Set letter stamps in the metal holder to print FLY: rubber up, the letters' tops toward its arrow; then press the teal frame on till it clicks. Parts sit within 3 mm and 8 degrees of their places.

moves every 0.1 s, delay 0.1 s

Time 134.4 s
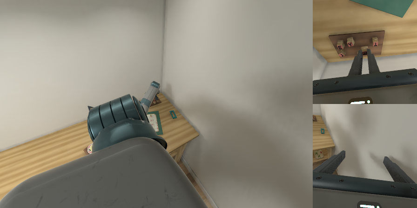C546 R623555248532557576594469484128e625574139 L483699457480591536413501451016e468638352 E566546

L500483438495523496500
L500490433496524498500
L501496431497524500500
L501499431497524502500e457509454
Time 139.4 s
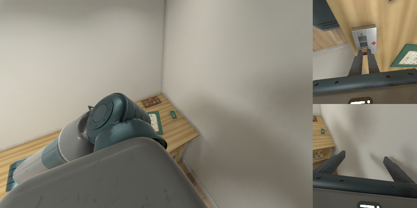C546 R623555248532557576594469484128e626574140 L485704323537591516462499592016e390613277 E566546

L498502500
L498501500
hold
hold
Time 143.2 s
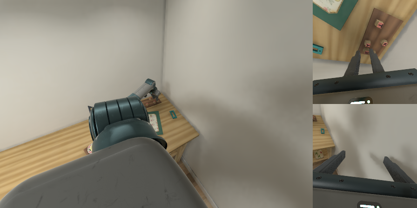C546 R623555248532557576594469484128e625574140 L499694457517592534418494556030e447628358 E566546

L504510541503495494500
L502513527503496496500
L501511513
L500505505502499499500
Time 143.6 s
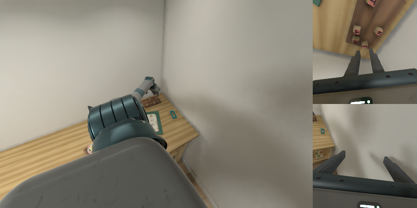C546 R623555248532557576594469484128e625574139 L501697473523590537414500551030e460622367 E566546

hold
hold
hold
hold
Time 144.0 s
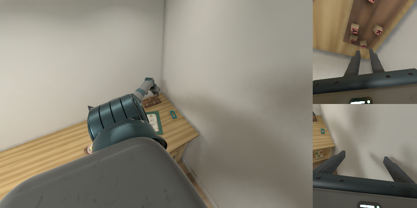C546 R623555248532557576594469484128e625574139 L501699475523589539414500551030e462622368 E566546

hold
L500498498
L501497497
hold
hold
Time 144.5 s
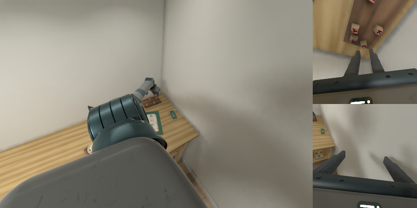C546 R623555248532557576594469484128e625574139 L501699474523589539414500551030e462622368 E566546

hold
L500506499
L500513499
L500516498
L499515498
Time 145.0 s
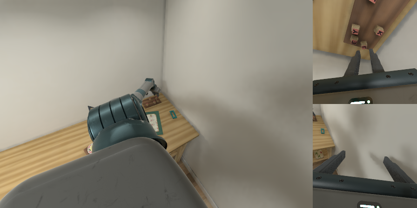C546 R623555248532557576594469484128e625574140 L501701474523589539414500551030e463622368 E566546

L499511498
L499507499
L499503499
hold
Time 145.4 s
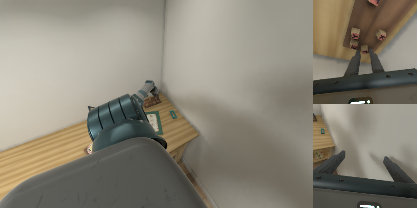C546 R623555248532557576594469484128e625574139 L501706474523589539414500551030e465623368 E566546

hold
L500498499
hold
L500498499500500500470
hold
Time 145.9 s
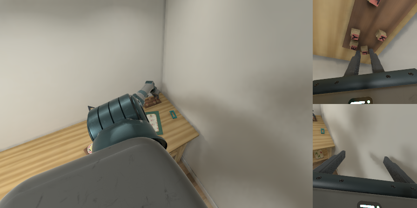C546 R623555248532557576594469484128e625574139 L501707474523589539414500551030e466622368 E566546

hold
hold
L499497498
L499490498
L499482498501501501500
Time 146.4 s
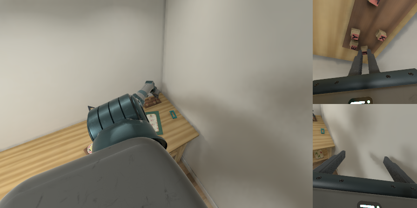C546 R623555248532557576594469484128e625574139 L501706474523589539414500551016e466622369 E566546

L499473495501506505500
L498468489500512510500
L496469476500520516500
L495474463500526519500
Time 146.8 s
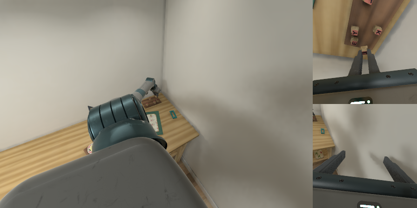C546 R623555248532557576594469484128e625574139 L501698472519590538419493558016e461622368 E566546

L493482452500530520500
L493489447500532520500e461497487
L492494445500533519500e461495487
L492497444500534518500e462492488
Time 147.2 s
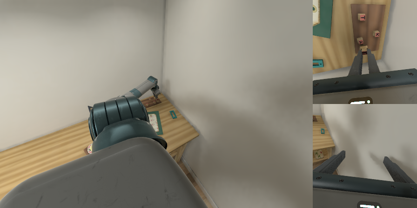C546 R623555248532557576594469484128e625574140 L499692457509593534448475582016e446621364 E566546

L492499444500534517500
L492499443500535516500
L491500443500535514500
L491500442500536514500
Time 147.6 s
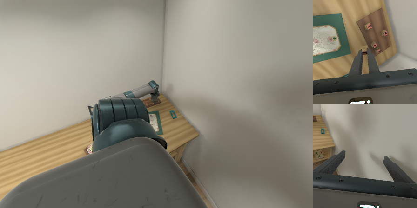C546 R623555248532557576594469484128e625574140 L496691438504594533491467594016e432618360 E566546

L491500442501536513500
L492500442501536513500
L491499442501536512500
L492499443501536512500
